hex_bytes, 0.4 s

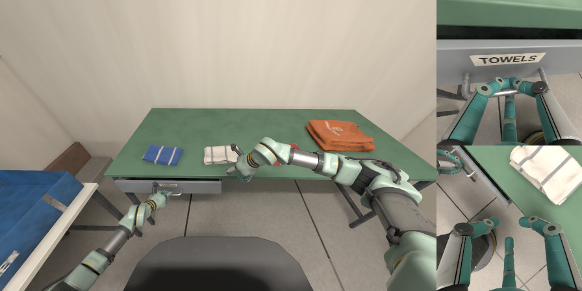R 79 543 414, -35 88 31, 91 24 35, 40, tips 0 -28 147, 24 14 147, -24 14 146. L -281 754 429, 21 60 77, 85 -51 16, 0, tips 0 7 145, 2 -2 146, -7 -3 146. Base. Head 0 42. Camera 1464, 0 67 74, 100 0 0

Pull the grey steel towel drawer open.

800800800800800800B728008008008008008008008008006A679B643800800800AD5800800800800800800800800800800800800800800
